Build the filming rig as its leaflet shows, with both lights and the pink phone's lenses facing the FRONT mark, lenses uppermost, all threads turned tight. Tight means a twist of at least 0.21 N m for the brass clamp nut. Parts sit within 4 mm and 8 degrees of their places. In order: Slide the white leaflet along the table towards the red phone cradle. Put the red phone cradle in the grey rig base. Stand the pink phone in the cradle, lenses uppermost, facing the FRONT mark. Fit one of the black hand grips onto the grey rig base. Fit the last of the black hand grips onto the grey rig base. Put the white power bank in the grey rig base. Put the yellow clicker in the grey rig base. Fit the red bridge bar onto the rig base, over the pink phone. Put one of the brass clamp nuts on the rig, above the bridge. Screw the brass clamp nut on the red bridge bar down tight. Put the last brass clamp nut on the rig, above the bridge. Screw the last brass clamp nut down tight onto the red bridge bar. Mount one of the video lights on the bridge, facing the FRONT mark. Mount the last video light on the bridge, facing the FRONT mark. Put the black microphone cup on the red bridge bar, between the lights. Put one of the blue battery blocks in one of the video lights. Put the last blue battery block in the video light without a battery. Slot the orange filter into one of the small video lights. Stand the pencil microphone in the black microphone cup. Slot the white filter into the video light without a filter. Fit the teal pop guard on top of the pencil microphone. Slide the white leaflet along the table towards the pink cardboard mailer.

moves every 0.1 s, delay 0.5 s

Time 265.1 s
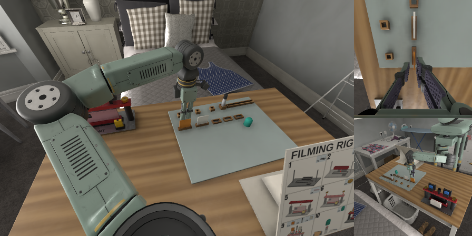C545 R508607361499600500523500403016e433553310 E488546

R500514499
R500508499
hold
hold
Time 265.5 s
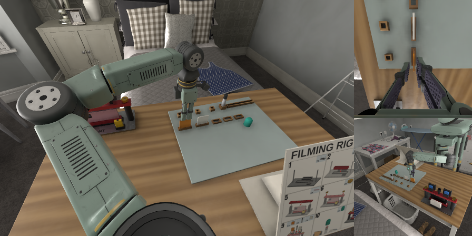C545 R508608361500600500523500403016e433554311 E488546

R500500500500500500484
hold
hold
hold
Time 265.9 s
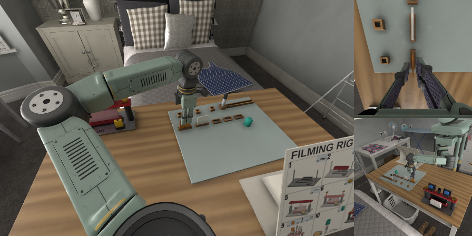C545 R508614361500600500523500403016e432557311 E488546

hold
hold
hold
hold
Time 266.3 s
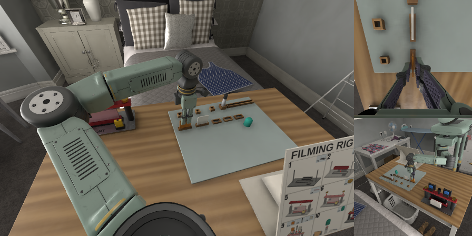C545 R508614361500600500523500403008e432557311 E488546

hold
hold
R499486500
R497472501
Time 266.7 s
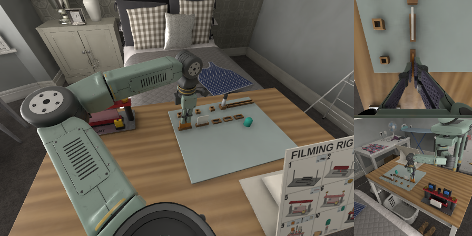C545 R508614361500600500523500403003e432557311 E488546

R486460501
R474458501
R462459501
R457466501
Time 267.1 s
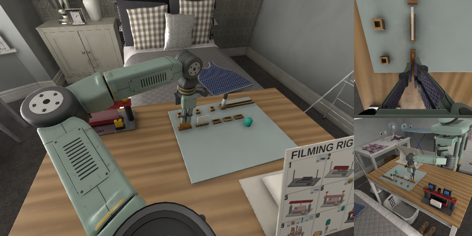C545 R508614360500600500523500403003e432557311 E488546

R453470501
R451471501
R451473501499500500500
R450475502
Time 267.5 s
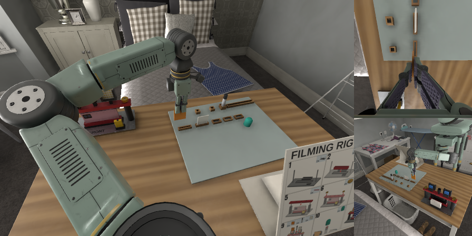C545 R500597361501600501523500403003e431550306 E488546

R448476502499501500500
R448477502
R448478502499500501500e497488485
R448478502499500501500e501482486
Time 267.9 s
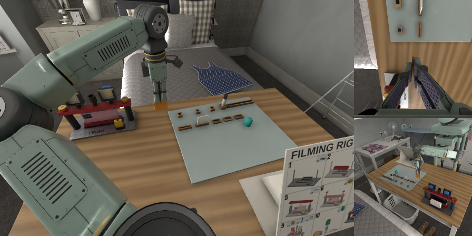C545 R480584362501600500523500403003e424547296 E488546

R448479501e501486488
R447480501e501491493
R447482502499501501500
R446483502
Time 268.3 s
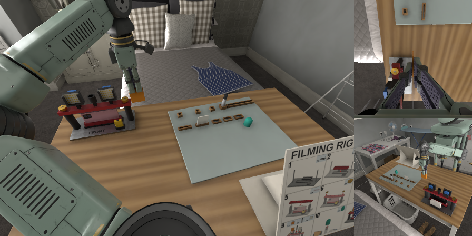C545 R458573363502600499522499403003e420545289 E488546

R446485502e507489503
R446487502499500501500e511485505
R448492503e512488509
R453499503e510495511
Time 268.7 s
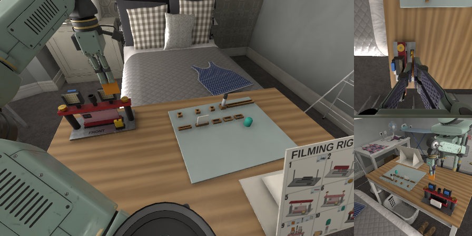C545 R436564364502600498522497403003e420540284 E488546

R460513502
R470522502
R483519502
hold
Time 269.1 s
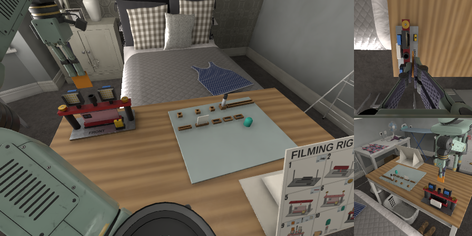C545 R413558365503600496521495402003e423536286 E488546

hold
hold
R500504500
R500507500
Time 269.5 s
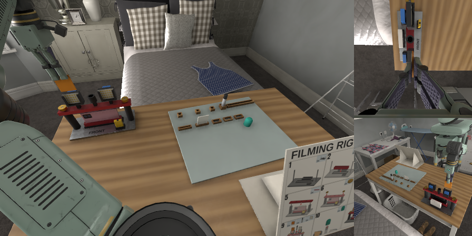C545 R398564366502600496521496402003e424537289 E488546

R500507500
R500506500
R500505499
R500505499
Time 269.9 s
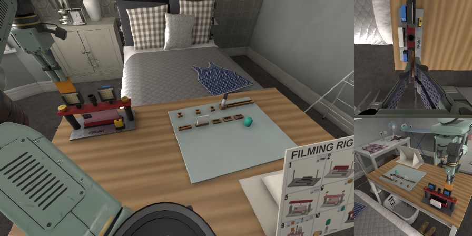C545 R398565366501600496521496402003e424538289 E488546

hold
hold
hold
R500505499501500500500
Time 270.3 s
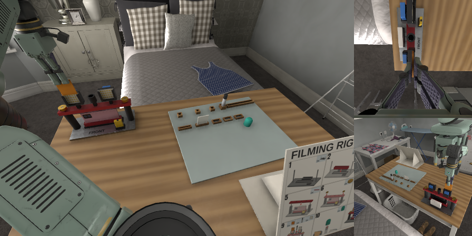C545 R398567366501600496521496402003e423539288 E488546

R501511498502500500500
R501514496502500500500
R501513496502500500500
R500513496502500500500
R500512497502500500500
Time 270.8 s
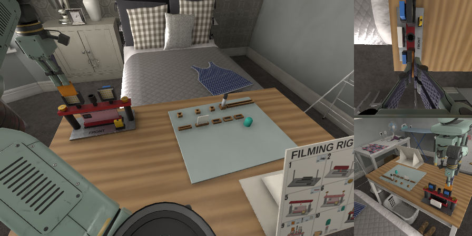C545 R398569365501600496521496402003e422540287 E488546

R501510498
R501507499501500500510
R500504500500500500506
hold
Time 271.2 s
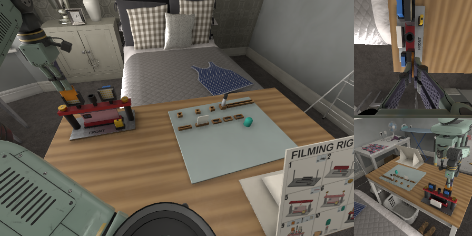C545 R398574364501600499522499402003e418542282 E488546

hold
hold
hold
R502487500
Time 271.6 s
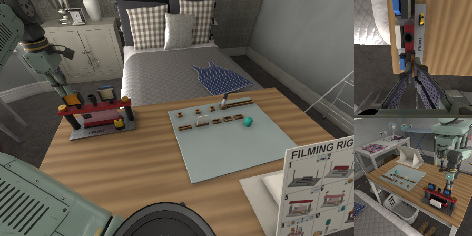C545 R398578363500600501521501402005e416544278 E488546

R506475501
R524475505
R541484509500500500517
R552493511
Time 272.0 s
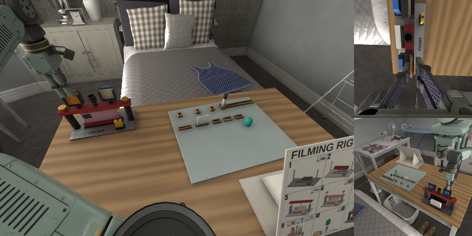C545 R398578363500600501522501402012e416544278 E488546

R555498511
R554502511
R553503512
R554504512
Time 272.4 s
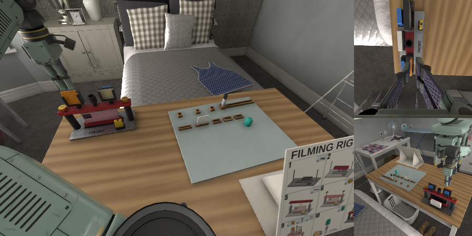C545 R405570365501600501522501402012e418540280 E488546

R554505511
R554506511e512495516
R552507512
R554507512
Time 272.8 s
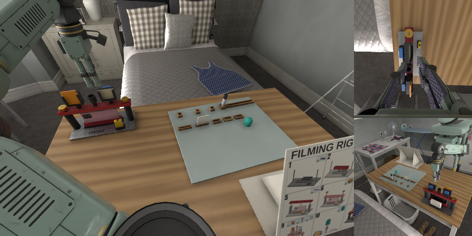C545 R425569368500600501522501402029e420538283 E488546

R555508512
R554508511
R553508511e518506527
R553508511e519511530
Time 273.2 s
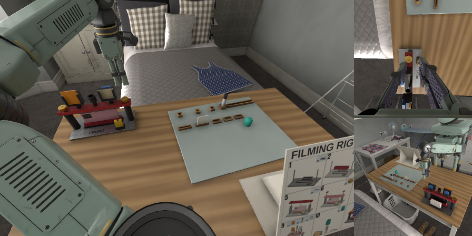C545 R450572373500600501522501402029e425536289 E488546

R554509512e522509530
R554509512
R552509511
R553510511
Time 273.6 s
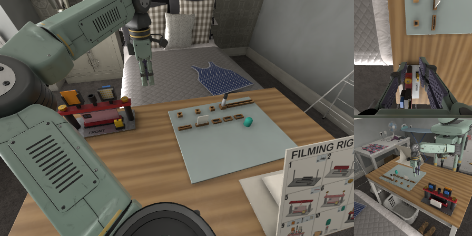C545 R473575378500600501522500402029e432535298 E488546

R552510511500501500500
R554511511
R552511511
R552511511
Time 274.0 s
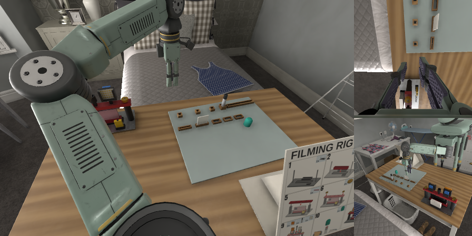C545 R497579383500600500522500402029e442538311 E488546

R552512511
R549513511
R546514510
R542515509
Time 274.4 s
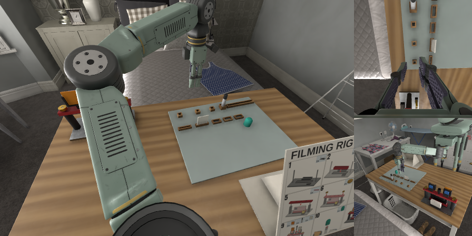C545 R519583387500600500521500402029e457540321 E488546

R540517508
R536522508
R531525507
R517518504
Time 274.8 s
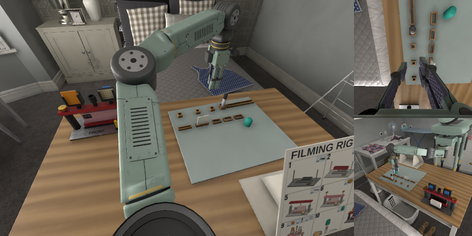C545 R541589391500600500521500402029e475543329 E488546

hold
hold
hold
R499508502
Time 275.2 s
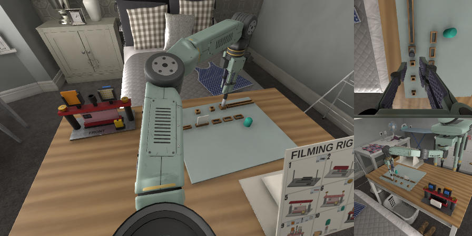C545 R557597394500600500521500402029e491548333 E488546

R499516503500499500500
R499522502
R500522501500500500500
R500520500
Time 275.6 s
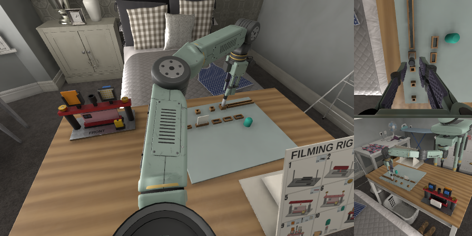C545 R560600395500600500521500402029e494551334 E488546

R500517500
R500509500
hold
hold
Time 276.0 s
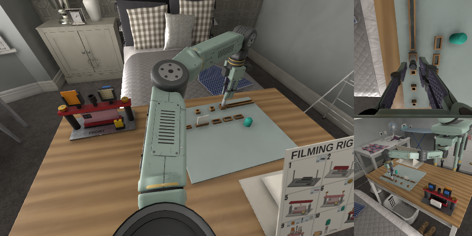C545 R560607396500600500522500402029e493554335 E488546

R500500500500500500479
hold
hold
hold
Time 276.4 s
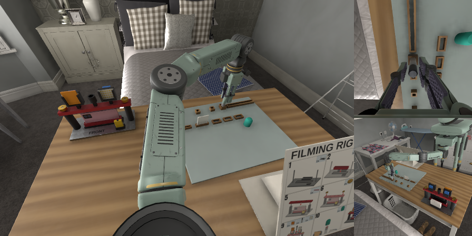C545 R560613396500600500521500402029e492557335 E488546

hold
hold
hold
hold
hold
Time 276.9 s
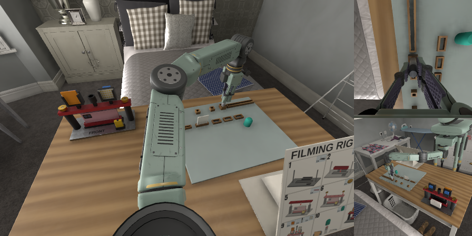C545 R560613396500600500521500402017e492557335 E488546

hold
R500487500
R497473500
R487462497
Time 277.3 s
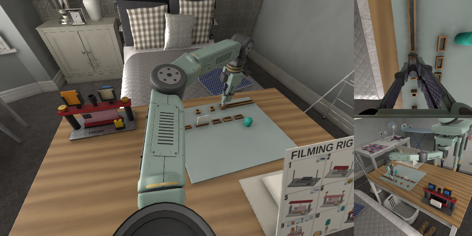C545 R560613396500600500521500402016e492557335 E488546

R474461495
R463465493
R457470492
R453474491
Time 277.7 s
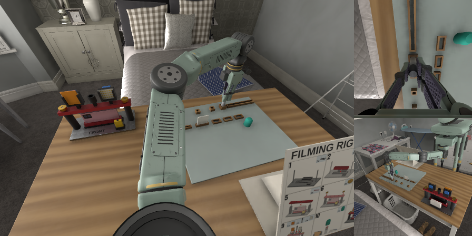C545 R560609396500600500521500402016e493556335 E488546

R451476491
R450478491
R450479490
R450480490
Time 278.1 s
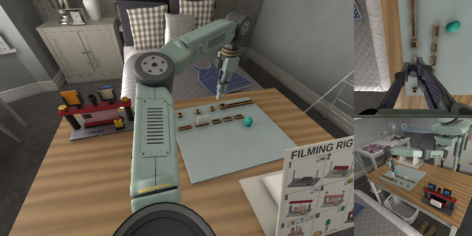C545 R548594394500600501521501402016e485548332 E488546

R451481491499500500500
R450482491
R450483490
R449483490
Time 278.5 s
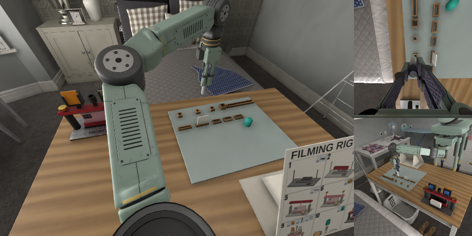C545 R527584390501600501521501402016e468542326 E488546

R449482490
R450483491
R449484490
R449484490
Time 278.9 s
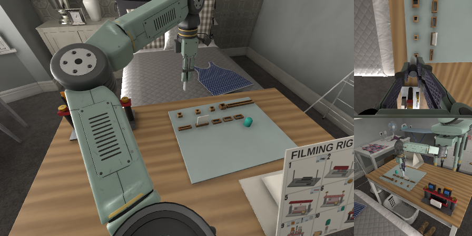C545 R506576386501600501521500402016e453538318 E488546

R449485490
R448486491
R449487491499501500500
R449488490
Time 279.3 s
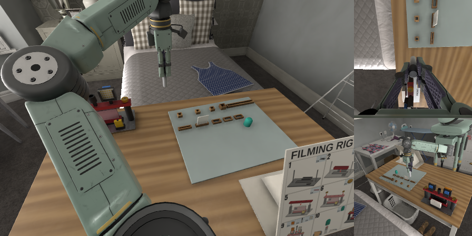C545 R484569382501600500521500402016e442536309 E488546

R447489490
R448492490
R447494490
R451497490
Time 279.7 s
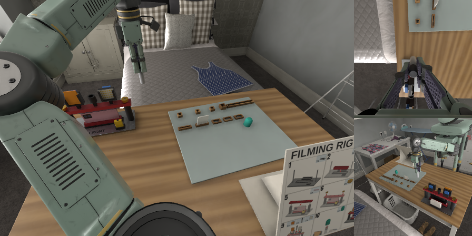C545 R465563379501600500521500402016e434535301 E488546

R454501491
R457507492
R461514493
R469525494
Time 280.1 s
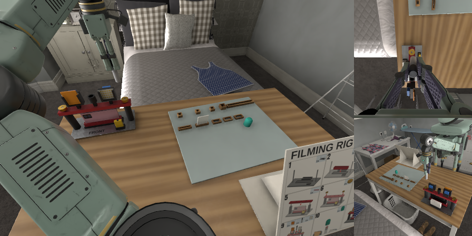C545 R440558375501600500520499402016e429535294 E488546

R478531496
R490522498
R497508500
R500500500
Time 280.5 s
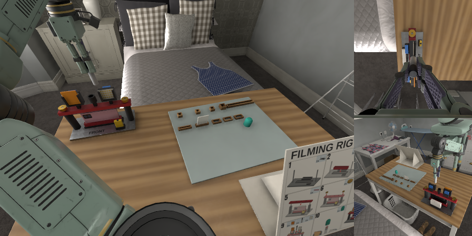C545 R423559372501600499520499402016e426536290 E488546

hold
R500501500
R501504500
R502507501e499500497
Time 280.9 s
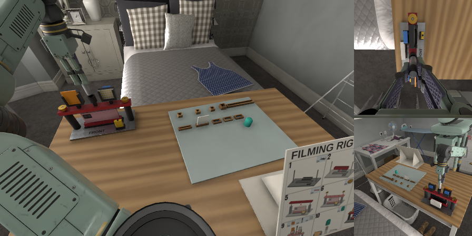C545 R413569370501600499520499402016e421542287 E488546

R501508501
R500506500
R500504500
hold
R500500500
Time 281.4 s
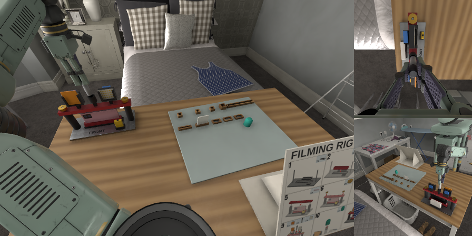C545 R413570370501600499520499402016e420542287 E488546

hold
R500501500
R500506500501500499500
R500511499
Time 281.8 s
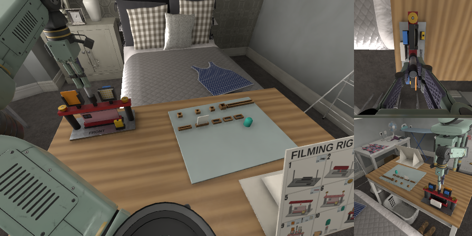C545 R413573370501600499520499402016e420542286 E488546

R500511499
R500508500500500500510
R500504500500500500509
hold
hold
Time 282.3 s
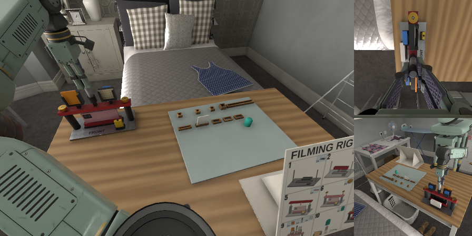C545 R413574370501600500520500402016e419543286 E488546

hold
hold
R500487500
R501474500
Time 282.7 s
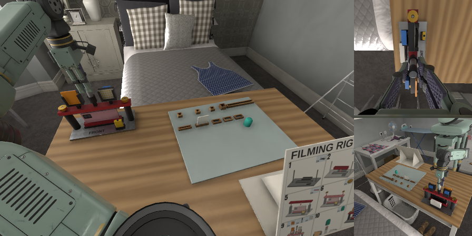C545 R413577370502600500520500402025e418545284 E488546

R511465500
R522467500500500500491
R537480500
R547497499
R552508499
